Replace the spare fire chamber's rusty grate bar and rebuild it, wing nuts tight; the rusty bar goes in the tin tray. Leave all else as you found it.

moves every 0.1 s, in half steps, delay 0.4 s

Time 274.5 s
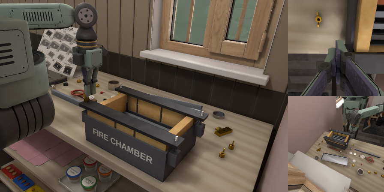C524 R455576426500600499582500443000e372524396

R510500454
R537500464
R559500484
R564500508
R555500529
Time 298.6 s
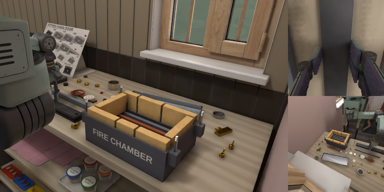C524 R405608468500600500442500418044e361550389

hold
hold
hold
hold
R501500499
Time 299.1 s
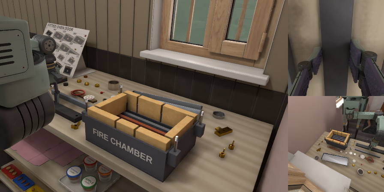C524 R405609468500600500442500418046e361551389

hold
hold
hold
R500486500
R500466500
R499434501
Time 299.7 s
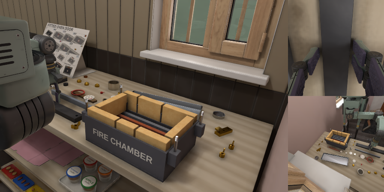C524 R405609468500600500442500418055e361551389

R503410500500504500487
R515406492500518500500
R535422481500536500500
R564446467500550500500
R588462454500558500500e512466508
R604468445500564500500e517458514
